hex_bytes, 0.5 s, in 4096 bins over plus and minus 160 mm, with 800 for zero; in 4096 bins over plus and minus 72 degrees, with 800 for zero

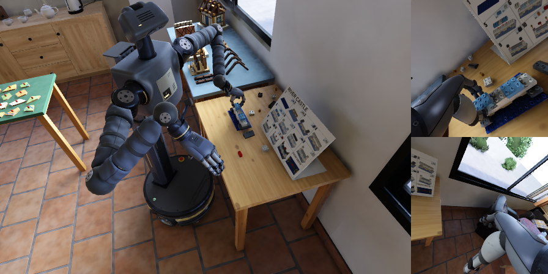R -56 655 497, 0 100 0, 90 0 -44, 96, tips 15 -12 123, 21 106 124, 4 106 125, -13 107 122, -28 104 102. L 120 991 1184, 1 100 0, -98 1 -22, 27, tips 15 -24 124, 24 -66 125, 6 -66 126, -10 -43 56, -22 -42 51. Base. Camera 1075, -6 73 68, 100 8 0

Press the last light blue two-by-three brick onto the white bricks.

8008008008008008000008008008008008008008008008008008008008008008008288028B680580A805DF0800800800800800800800800800800800800800800800800800800
